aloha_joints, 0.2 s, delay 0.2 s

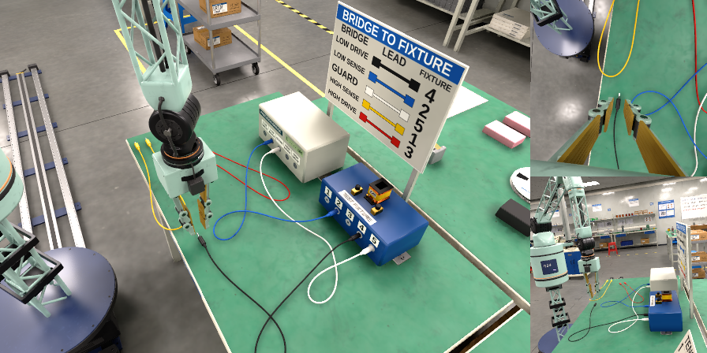R joints -21 57 119 1 3 -129, 628 234 76, 0 0 -100, 50 86 0, 28. Torso joints 321. Base. Camera 1057 -214 841, -32 63 -71, 89 46 1
[-0.372, 1.001, 2.085, 0.017, 0.057, -2.260, 0.16, 0.321, 0.000, 0.000, 0.000]

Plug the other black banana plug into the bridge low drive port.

[-0.347, 1.075, 2.033, 0.036, 0.034, -2.304, 0.16, 0.321, 0.000, 0.000, 0.000]
